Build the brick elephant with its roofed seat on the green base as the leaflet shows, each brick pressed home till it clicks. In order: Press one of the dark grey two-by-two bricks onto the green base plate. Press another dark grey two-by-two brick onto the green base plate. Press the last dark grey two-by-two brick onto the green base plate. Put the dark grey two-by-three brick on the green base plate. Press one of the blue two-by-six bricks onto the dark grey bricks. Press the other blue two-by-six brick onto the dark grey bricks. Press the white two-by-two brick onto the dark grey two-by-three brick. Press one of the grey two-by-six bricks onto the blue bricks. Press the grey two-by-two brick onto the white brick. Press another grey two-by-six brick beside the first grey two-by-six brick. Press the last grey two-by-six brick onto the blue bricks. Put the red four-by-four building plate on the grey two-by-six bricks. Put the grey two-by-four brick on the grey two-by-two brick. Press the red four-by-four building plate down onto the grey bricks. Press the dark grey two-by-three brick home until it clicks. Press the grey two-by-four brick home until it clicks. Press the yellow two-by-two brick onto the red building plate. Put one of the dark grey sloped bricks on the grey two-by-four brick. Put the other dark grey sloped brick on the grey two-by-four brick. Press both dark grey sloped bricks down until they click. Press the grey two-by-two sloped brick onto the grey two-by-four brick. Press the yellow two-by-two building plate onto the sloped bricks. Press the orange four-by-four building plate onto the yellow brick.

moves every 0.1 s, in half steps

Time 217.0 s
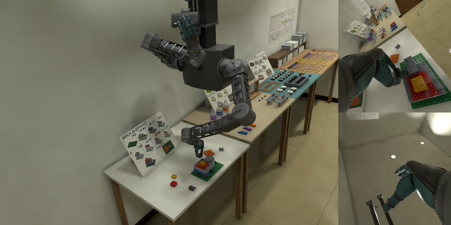C526 R512537569463409519511475404096t515488623i521606624m504606625r487607622e466572644 L526743592499600499439499421015t515474624i516433625m507455563r490457556e582655547

L535520498499524498500
L515518500
hold
L500502500
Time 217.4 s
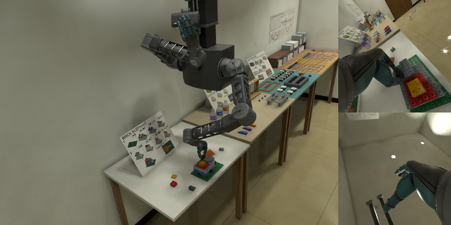C526 R512537569463409519511475404096t515488623i521606624m504606625r487607622e466571644 L529746592500600499434499425015t515474624i516433625m507455563r490457556e582656547

hold
hold
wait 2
L501506496500498500500
L500512492500496500500t503482495
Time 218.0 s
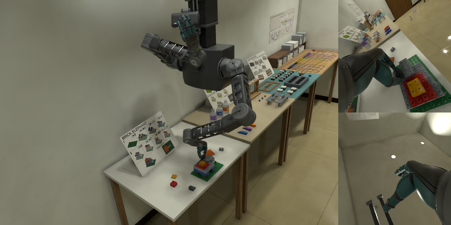C526 R512537569463409519511475404096t515488623i521606624m504606625r487607622e466571644 L529746592500600499435499424015t515474624i516433625m507455563r490457556e582656547

L502512491
L500508494
hold
L499502496
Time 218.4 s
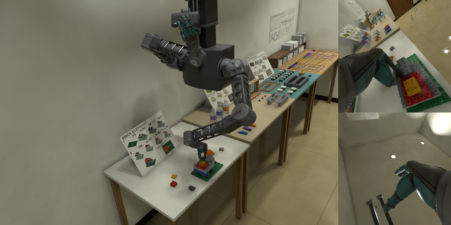C526 R512537569463409519511475404096t515488623i521606624m504606625r487607622e466571644 L529748591500600499436499423015t516474624i516433625m507455563r490457556e582656548

L499500496
hold
L501502496
hold
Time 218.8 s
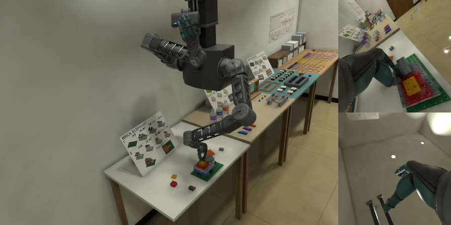C526 R512537569463409519511475404096t515488623i521606624m504606625r487607622e466571644 L529748590500600500436499424015t516474624i516433625m507455563r490457556e582656548

hold
L501502498
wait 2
L499504498
L499504498500498500500
hold
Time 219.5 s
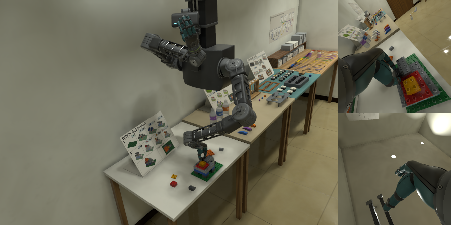C526 R512537569463409519511475404096t515488623i521606624m504606625r487607622e466571644 L529748590500600499436499423015t516473624i516432625m507455563r490457556e582656548

hold
L500504500
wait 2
L501508502t503479494i502523492
L501510502t503478493i502524491
